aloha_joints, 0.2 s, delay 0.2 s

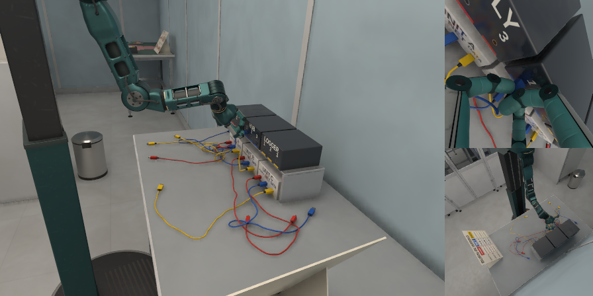R joints 24 11 89 39 -86 36, 563 -120 144, 71 -15 -68, 14 -92 36, 18, tips 0 -15 136, -15 -9 117, -16 9 136. Torso joints 827. Base. Camera -112 -1034 596, 48 77 -42, 85 -52 3
[0.427, 0.195, 1.553, 0.672, -1.494, 0.628, 0.12, 0.000, -0.015, 0.136, -0.015, -0.009, 0.117, -0.016, 0.009, 0.136, 0.827, 0.000, 0.000, 0.000]

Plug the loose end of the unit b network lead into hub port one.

[0.421, 0.227, 1.511, 0.671, -1.472, 0.620, 0.01, 0.000, 0.007, 0.116, -0.014, -0.009, 0.119, 0.013, -0.008, 0.106, 0.827, 0.000, 0.000, 0.000]
